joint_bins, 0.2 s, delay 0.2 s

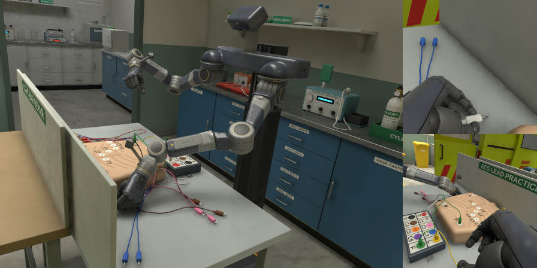R joints 79 70 -56 84 118 -96 -23, 415 -322 258, -19 50 -85, 75 63 21, 11, tips 15 28 124, 15 65 125, 7 44 74, -10 40 66, -21 39 59. L joints 21 64 -83 44 18 -48 137, 765 224 13, 63 -33 -71, -35 -93 12, 0, tips 14 -36 124, 18 -58 125, 6 -44 69, -10 -40 61, -21 -40 56. Torso joints 544. Base. Camera 1071 1078 590, -57 -76 -33, -82 57 10

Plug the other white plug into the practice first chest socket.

128 128 128 128 128 128 128 31 128 128 128 128 128 128 128 128 128 128 128 128 128 128 128 128 128 128 128 128 128 128 2 129 126 127 128 129 128 128 128 127 128 128 127 128 128 127 128 128 128 128
